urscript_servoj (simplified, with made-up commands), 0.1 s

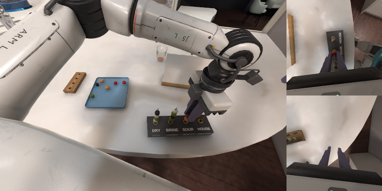R joints -66 147 60 42 115 -94 -162, 599 -395 177, 0 0 -100, -24 -97 0, 30. L joints 108 -1 -103 89 -71 78 20, 389 -74 81, 0 0 -100, -91 -42 0, 20. Torso joints 399. Base. Head 20 51. Camera 142 26 443, 60 22 -77, 34 -94 0
right: servoj([-1.1543, 2.5575, 1.0533, 0.7264, 2.0016, -1.6481, -2.8322])
right: rq_move(195)
left: servoj([1.8844, -0.0119, -1.7926, 1.5480, -1.2467, 1.3645, 0.3521])
left: rq_move(216)
set_torso([0.399])
set_base([0.000, 0.000, 0.0000])
set_head([0.3469, 0.8833])

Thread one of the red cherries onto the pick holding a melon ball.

left: rq_move(193)
set_base([0.000, 0.000, 0.0001])
